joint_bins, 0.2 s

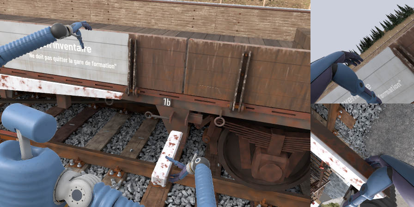R joints -27 77 29 108 128 -74 101, 534 -501 1076, 14 99 -1, 10 -3 -99, 116, tips 15 -27 139, 23 114 141, 5 111 142, -12 109 138. L joints 141 37 -97 88 63 -58 64, 784 130 1732, 73 -12 -68, -68 0 -73, 116, tips 15 27 139, 23 -110 143, 6 -111 142, -10 -112 138. Torso joints 422. Camera -742 -742 2069, 88 23 -41, 27 -96 5

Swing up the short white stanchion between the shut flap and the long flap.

135 137 135 126 136 119 153 241 128 128 128 128 127 128 128 128 128 128 128 128 128 128 128 128 128 128 128 255 128 128 128 128 128 128 128 128 128 128 128 128 128
